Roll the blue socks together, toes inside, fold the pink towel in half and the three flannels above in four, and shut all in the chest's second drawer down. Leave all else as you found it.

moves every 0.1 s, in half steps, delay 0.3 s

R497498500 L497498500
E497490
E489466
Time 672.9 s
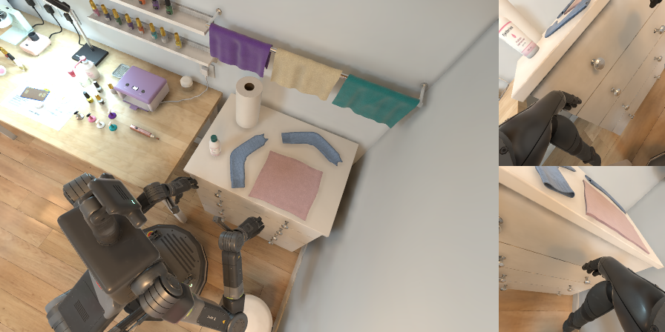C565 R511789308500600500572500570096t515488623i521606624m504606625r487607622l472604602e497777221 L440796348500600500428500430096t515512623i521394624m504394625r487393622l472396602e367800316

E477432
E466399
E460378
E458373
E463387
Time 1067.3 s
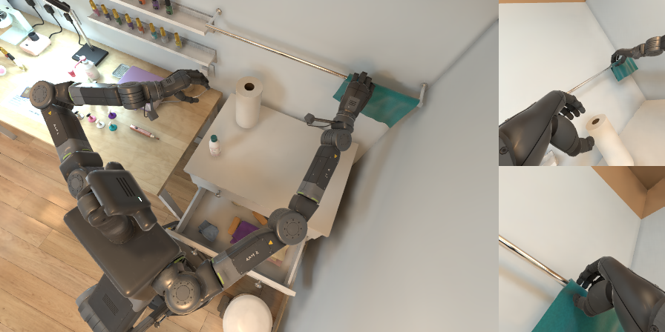C565 R594662406539534585514406531017t515531623i521563625m504563625r487560622l472560609e537688291 L466680403563573525438567459049t515485624i521422626m504421626r488421622l472419609e344680391

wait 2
R497500497
R493500499
R490500502
R485500506
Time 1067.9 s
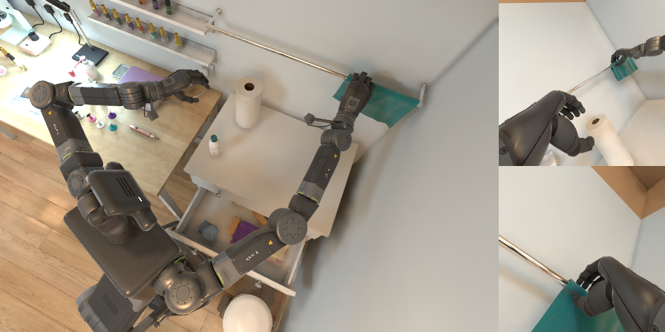C565 R594662406539534585514406531016t515531623i521563625m504563625r487560622l472559609e537688291 L466680403563573525438567459049t515485624i521422626m504421626r488421622l472419609e344680391

R480502509
R477502510
R474502510
R474502510
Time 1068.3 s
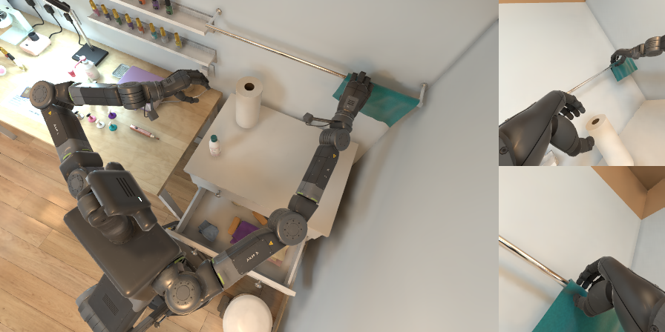C565 R593661406540534585514406531016t515531623i521562625m504563625r487559622l472559609e537689291 L466680403563573525438567459049t515485624i521422626m504421626r488421622l472419609e344680391

R476502511
R476502511
R473502511
R474502510
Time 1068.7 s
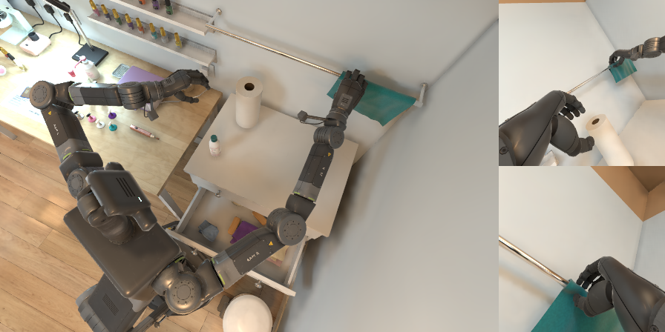C565 R588661408540534585514406531016t515532623i521562625m504563625r487559622l472559609e536692292 L466680403563573525438567459049t515485624i521422626m504421626r488421622l472419609e344680391

R477502510
R484502507
R487502507
R489502504
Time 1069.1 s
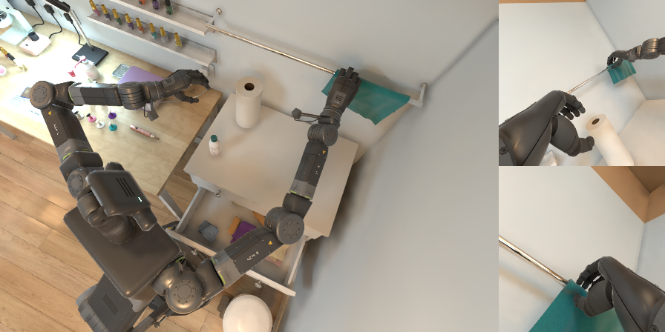C565 R584661410540534585514406531016t515531623i521562625m504563625r487559622l472559609e535694293 L466680403563573525438567459049t515485624i521422626m504421626r488421622l472419609e344680391

hold
hold
R497502500499498502500
hold
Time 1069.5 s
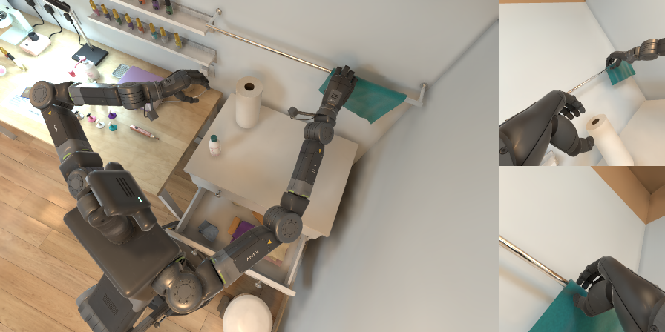C565 R581661412540534585514406531016t515531623i521562625m504563625r487559622l472559609e535696294 L466680403563573525438567459049t515485624i521422626m504421626r488421622l472419609e344680391

R500502500
hold
hold
hold
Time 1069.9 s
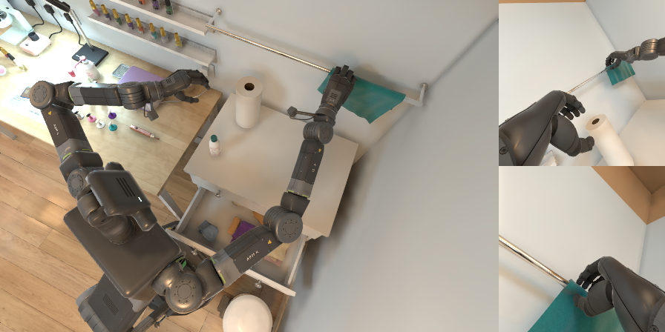C565 R580661412539534585514406531016t515531623i521562625m504563625r487559622l472559609e535695294 L466680403563573525438567459049t515485624i521422626m504421626r488421622l472419609e344680391

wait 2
R500504500t500501500i500499500m500500499r500501500l500502500
Rt500499500i500501500m500501500r500503500l500505500
R497500495502502501500t500491501i500508500m500508500r500512500l500511500
R495496483t500485501i500514500m500514501r500517500l500517500
R500490472500502500500i500513500m500513500r501515500l501514500
R513486462498504499500i500507500m500507500r500507500
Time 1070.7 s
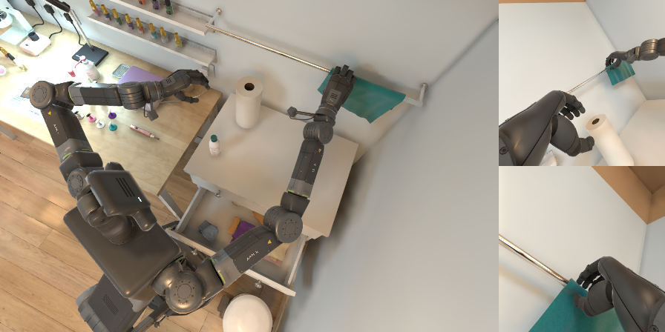C565 R580662412539534585514406531019t515530623i521564625m504564625r487562622l472563609e535695294 L466680403563573525438567459049t515485624i521422626m504421626r488421622l472419609e344680391

R537488458500506497500l500503500
R560494458500508497500l500501500
R578498458498510496500
R585498458498512496500
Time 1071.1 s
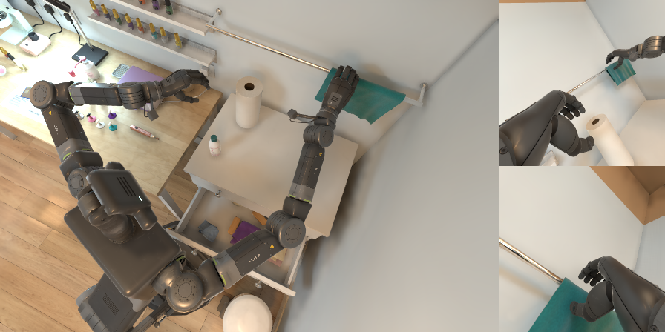C565 R582661407541535584515406531046t515517624i521578625m504578625r487578622l473579609e537697290 L466680403563573525438567459049t515485624i521422626m504421626r488421622l472419609e344680391

R580498462498512496500m500499500
R569500469500510497500
R550502486500506497500
R537506502
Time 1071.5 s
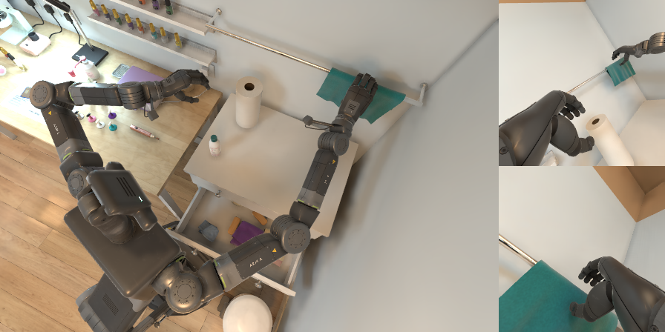C565 R597661399548534581514406531047t515516624i521578625m504578625r487578622l473580609e540694286 L466680403563573525438567459049t515485624i521422626m504421626r488421622l472419609e344680391

R521506515500502500500
R513506516
R502502510
hold
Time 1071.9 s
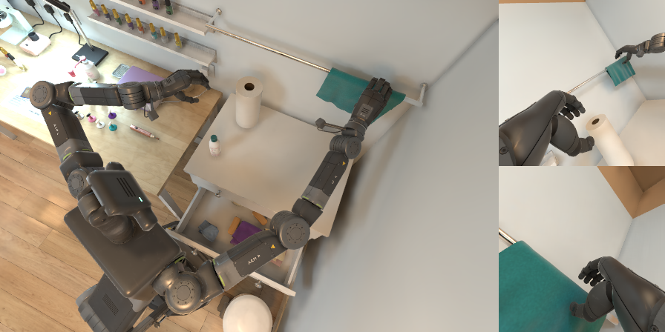C565 R607662398551534579514406531046t515516624i521578625m504577625r487578622l473580609e538689289 L466680403563573525438567459049t515485624i521422626m504421626r488421622l472419609e344680391

hold
hold
hold
hold
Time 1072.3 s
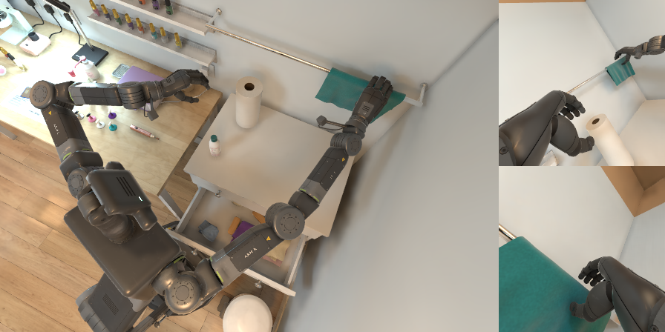C565 R608662400551534579515406531046t515516624i521578625m504577625r487578622l473580609e534685294 L466680403563573525438567459049t515485624i521422626m504421626r488421622l472419609e344680391

hold
hold
hold
hold
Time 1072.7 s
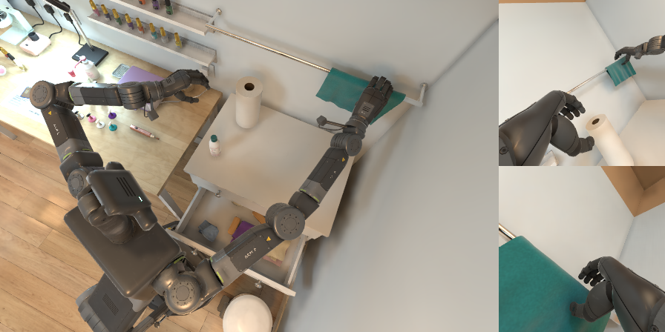C565 R608662400552534579515406531046t515516624i521578625m504577625r487578622l473580609e534685294 L466680403563573525438567459049t515485624i521422626m504421626r488421622l472419609e344680391

hold
hold
hold
hold
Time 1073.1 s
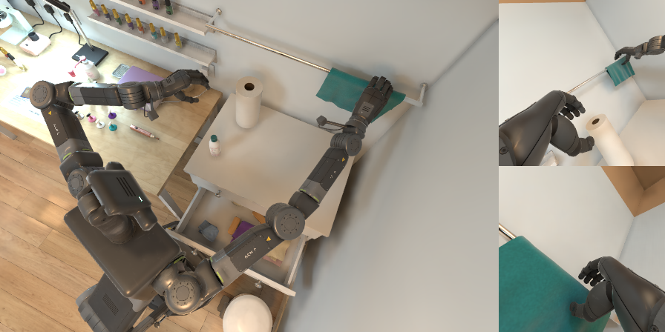C565 R608662400552534579515406531046t515516624i521578625m504577625r487578622l473580609e534685294 L466680403563573525438567459049t515485624i521422626m504421626r488421622l472419609e344680391

hold
hold
hold
hold
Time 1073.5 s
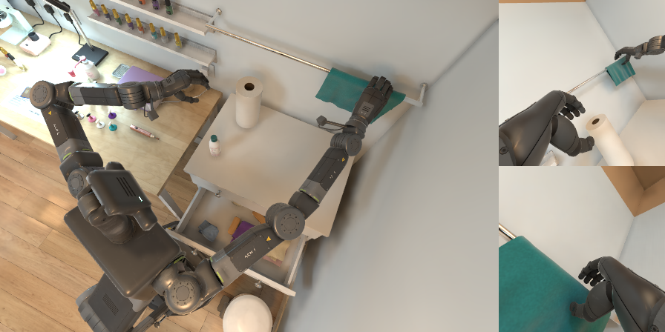C565 R608662400552534579515406531046t515516624i521578625m504577625r487578622l473580609e534685294 L466680403563573525438567459049t515485624i521422626m504421626r488421622l472419609e344680391

hold
hold
hold
hold
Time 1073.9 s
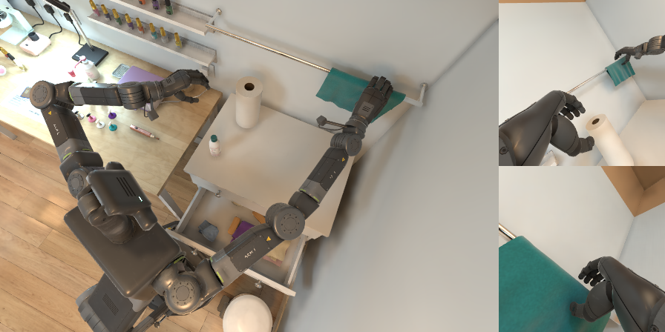C565 R608662400552534579515406531046t515516624i521578625m504577625r487578622l473580609e534685294 L466680403563573525438567459049t515485624i521422626m504421626r488421622l472419609e344680391

hold
hold
hold
hold
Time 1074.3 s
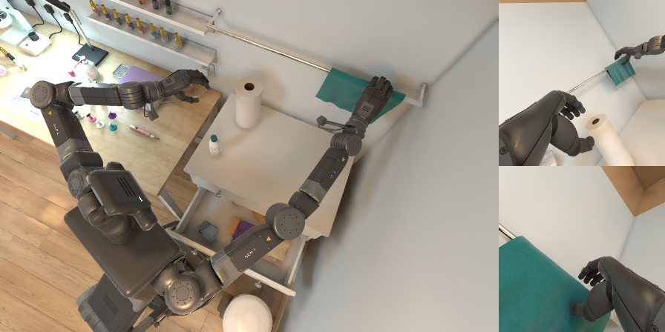C565 R608662400552534579515406531046t515516624i521578625m504577625r487578622l473580609e534685294 L466680403563573525438567459049t515485624i521422626m504421626r488421622l472419609e344680391

hold
hold
hold
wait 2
R498496496t500504500i500496500m500496500r500496500l500497500
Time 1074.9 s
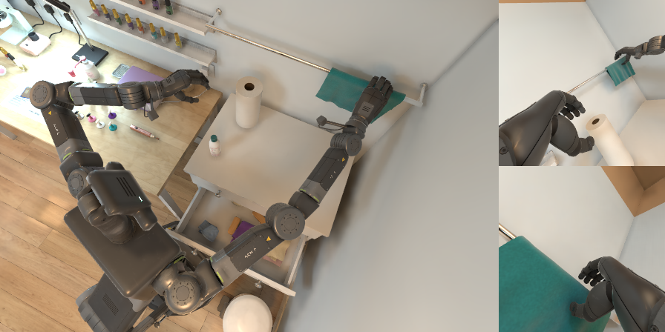C565 R608662400552534579515406531046t515516624i521578625m504577625r487578622l473580609e534685294 L466680403563573525438567459049t515485624i521422626m504421626r488421622l472419609e344680391

R498494496t500508500i500492500m500495500r500494500l500493500
Rt500505500i500495500m500495500r500494500l500496500
Rt500504500i500495500m500495500r500494500l500495500
Rt500504500i500496500m500495500r500495500l500496500
Rt500504500
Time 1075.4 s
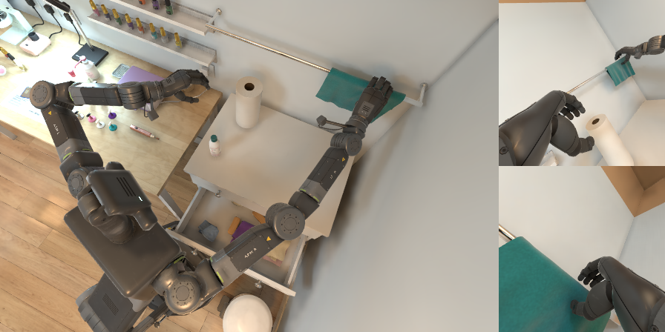C565 R608662400552534579515406531036t515521624i521572625m504573625r487573622l472575609e534685294 L466680403563573525438567459049t515485624i521422626m504421626r488421622l472419609e344680391

Rt500504500m500499500r500495500l500494500
Rt500501500i500498500m500498500r500497500l500498500
Rt500505500i500495500m500495500r500494500l500495500
Rt500505500i500495500r500494500l500495500
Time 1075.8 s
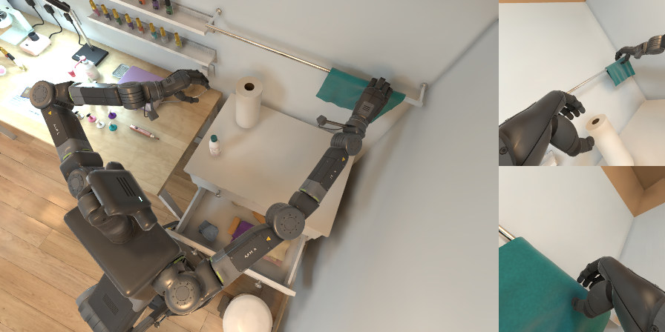C565 R608662400552534579515406531027t515525625i521568625m504568625r487568622l472570609e534685294 L466680403563573525438567459049t515485624i521422626m504421626r488421622l472419609e344680391

Rt500505500i500495500m500495500r500494500l500494500
Rt500505500i500494500m500495500r500494499l500494500
Rt500506500i500493500m500494500r500493499l500494500
Rt500507499i500492499m500493499l500494500
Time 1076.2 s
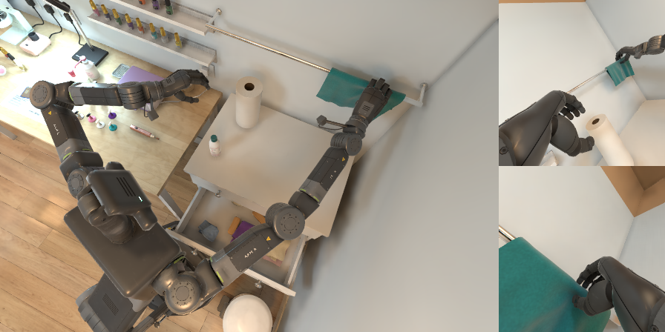C565 R608662400552534579515406531019t515530625i521564626m504564625r487561622l472564609e534685294 L466680403563573525438567459049t515485624i521422626m504421626r488421622l472419609e344680391

Rt500504499i500496499m500492499r501494500l500494500
Rt500507498i500494498m500497498l501497500
Rt501512497i499492498m500496498
hold
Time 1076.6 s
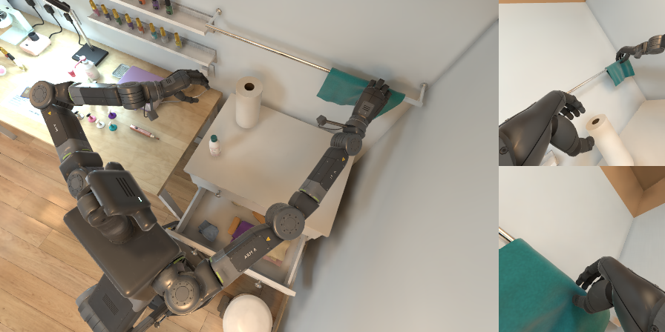C565 R608661400552534579514406531017t515530626i521561627m504561627r487556622l472556609e534685294 L465680403563573525438567459049t515485624i521422626m504421626r488421622l472419609e344680391

Rr500496498
hold
hold
hold
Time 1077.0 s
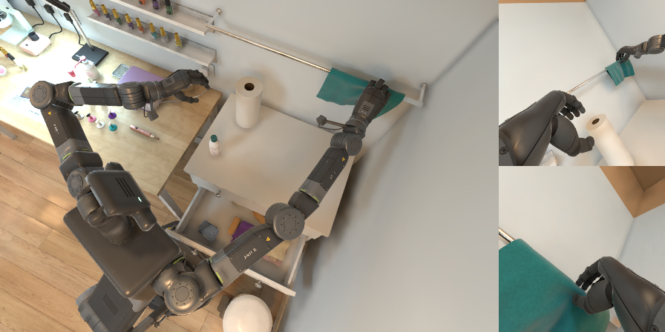C565 R608661400552534579514406531016t515530625i521560627m503560626r487555623l473554609e534685294 L466680403563573525438567459049t515485624i521422626m504421626r488421622l472419609e344680391

hold
hold
hold
hold
R503504497500500500500
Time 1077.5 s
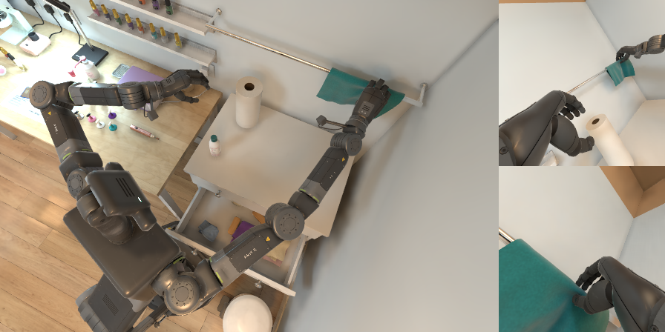C565 R608661400552534579514406531015t515530625i521560627m503560626r487554623l473554609e534685294 L466680403563573525438567459049t515485624i521422626m504421626r488421622l472419609e344680391

hold
R501506498
R500506500499500502500
R496506502
R491506505
R487506507
R482506509r501497499
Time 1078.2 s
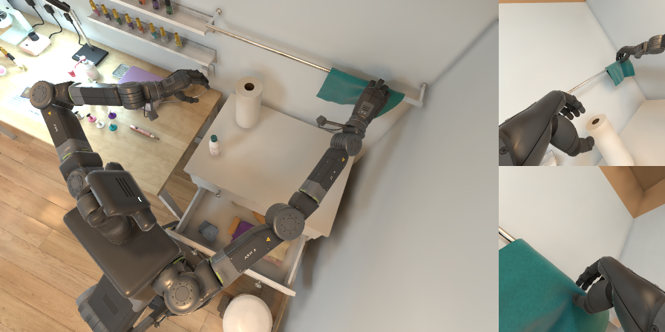C565 R607661400552533579514406531015t515530625i521560627m503561627r487554623l473554609e534685294 L466680403563573525438567459049t515485624i521422626m504421626r488421622l472419609e344680391

R480506512
R479506514l500499500
R479506514
R477506515
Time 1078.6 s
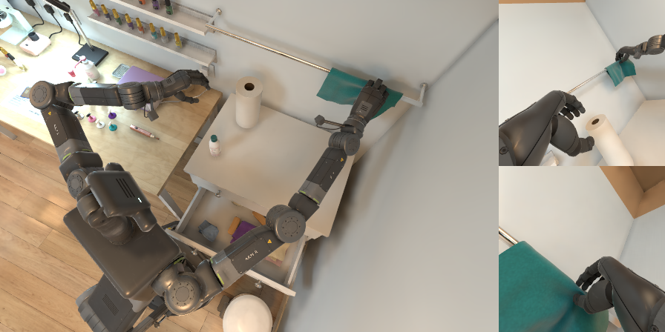C565 R606661400552534579514406531014t514532625i521560627m503560626r487553622l473554609e535687293 L466680403563573525438567459049t515485624i521422626m504421626r488421622l472419609e344680391

R477506515
R477506515
R479506514
R481506513
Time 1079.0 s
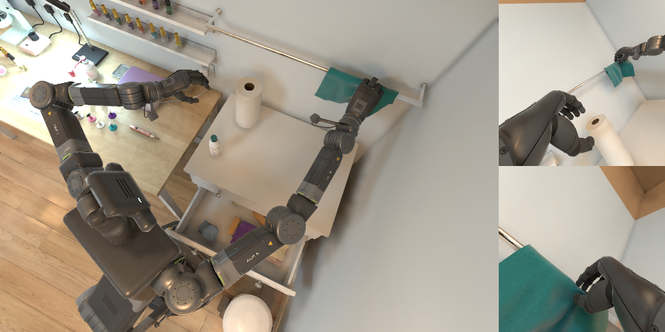C565 R602661401552534579514406531013t514532625i521561627m503560626r487552622l473553609e536690293 L466680403563573525438567459049t515485624i521422626m504421626r488421622l472419609e344680391

R481506513
R484506513
R486506511
R490506510
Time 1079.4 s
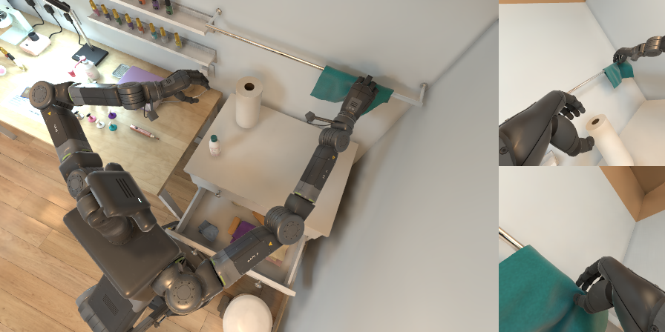C565 R598661403552534579514406531013t514532625i521560627m503560626r487552622l473553609e535693293 L466680403563573525438567459049t515485624i521422626m504421626r488421622l472419609e344680391

hold
hold
hold
hold
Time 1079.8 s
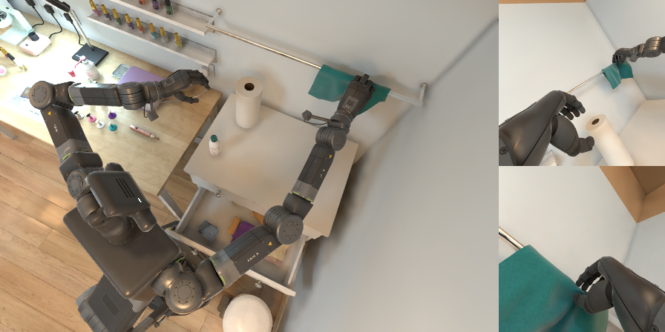C565 R596661404552534579514406531013t514532625i521560627m503560626r487552622l473553609e535695294 L466680403563573525438567459049t515485624i521422626m504421626r488421622l472419609e344680391

hold
hold
hold
hold
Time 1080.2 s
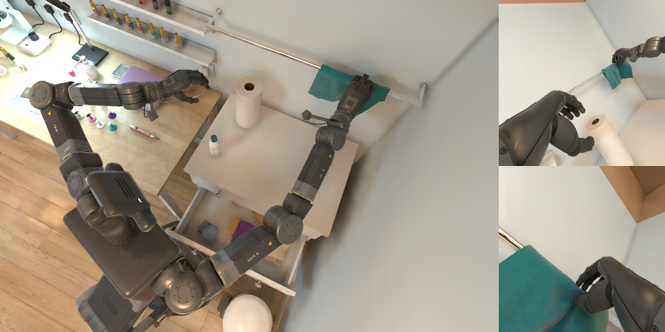C565 R596661404552534579514406531013t514532625i521560627m503560626r487552622l473553609e535695294 L466680403563573525438567459049t515485624i521422626m504421626r488421622l472419609e344680391

hold
hold
hold
hold
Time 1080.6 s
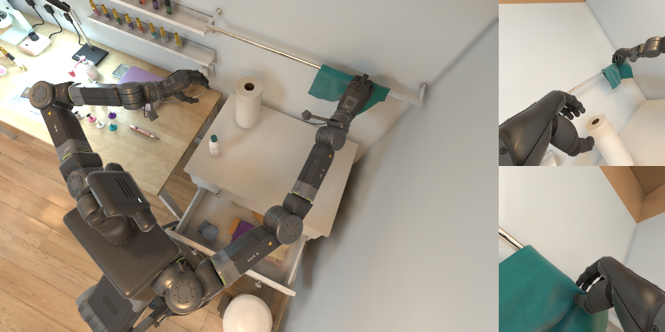C565 R596661404552534579514406531013t514532625i521560627m503560626r487552622l473553609e535695294 L466680403563573525438567459049t515485624i521422626m504421626r488421622l472419609e344680391

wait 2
R497506507
R491506511499498502500
R486506514
R483506515
R483508515
